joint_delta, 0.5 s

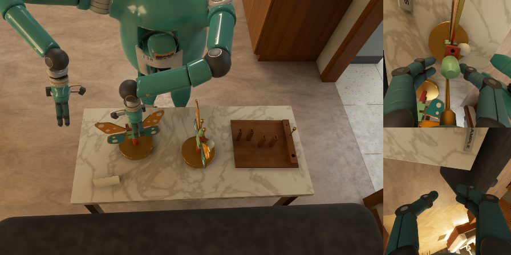R joints 115 87 -111 122 77 -59 41, 471 -315 224, 42 -7 -90, 85 39 36, 34, tips 0 -26 145, 12 25 147, -12 25 147. L joints 106 25 -90 83 101 -75 99, 440 -54 158, 1 0 -100, -93 -36 -1, 44, tips 0 31 145, 12 -30 146, -12 -30 146. Torso joints 482. Base. Camera 1024 142 1193, -50 2 -86, -7 100 6

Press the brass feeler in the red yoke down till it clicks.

R505503502501502497498501t500500500i500501500m500500500 L500499501499498496501501t500499500i500500500m500500500 T498 B500500500
